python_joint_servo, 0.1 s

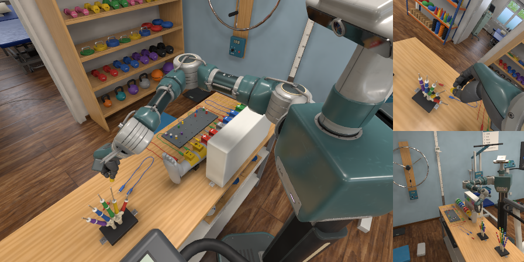R joints 91 42 -95 109 48 -86 104, 593 -118 1049, 13 9 -99, 85 -52 6, 3, tips 15 38 124, 22 54 125, 4 58 126, -13 50 122, -27 53 109. Torso joints 754. Base. Camera 340 265 1577, -4 -73 -68, -100 6 -1
arm.servo_j([1.596, 0.736, -1.662, 1.907, 0.839, -1.494, 1.821])
arm.gripper.move(0.003)
arm.move_thumb(0.015, 0.038, 0.124)
arm.move_index(0.022, 0.054, 0.125)
arm.move_middle(0.004, 0.058, 0.126)
arm.move_ring(-0.013, 0.050, 0.122)
arm.move_little(-0.027, 0.053, 0.109)
torso.move(0.754)
base.move(0.000, 0.000, 0.000)

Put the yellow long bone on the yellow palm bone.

arm.servo_j([1.577, 0.708, -1.659, 1.883, 0.822, -1.467, 1.817])
arm.gripper.move(0.000)
arm.move_thumb(0.015, 0.048, 0.121)
arm.move_index(0.020, 0.050, 0.124)
arm.move_middle(0.004, 0.051, 0.123)
